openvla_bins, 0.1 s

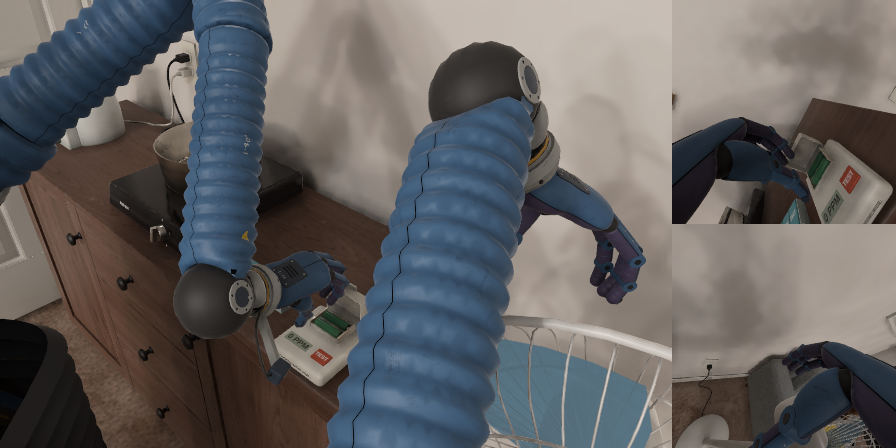R 217 62 562, 0 83 56, 100 -2 3, 116, tips 15 -27 139, 23 111 142, 6 111 142, -11 112 137. L -33 126 789, 9 45 89, -74 62 -24, 40, tips 15 -14 144, 23 -69 142, 6 -69 142, -10 -69 137. Camera 644, 0 -83 -56

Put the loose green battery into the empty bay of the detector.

128 128 128 128 128 128 255 128 128 128 128 128 128 128 128 128 128 128 128 122 124 117 121 125 124 89 128 128 128 128 128 128 128 128 128 128 128 128
